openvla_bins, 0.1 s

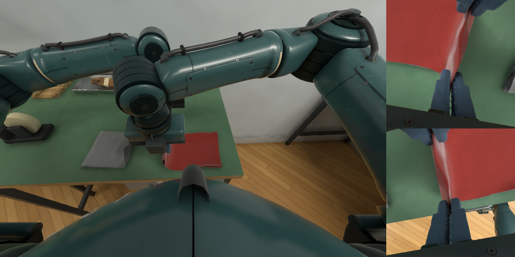R -74 53 366, -1 52 86, 100 -5 4, 5. L -78 -16 425, 0 70 71, -100 4 -4, 5. Base. Head 0 50. Camera 1230, 0 -64 -77

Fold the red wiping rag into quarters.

134 125 126 126 125 130 0 133 126 126 129 127 131 15 128 128 128 128 128
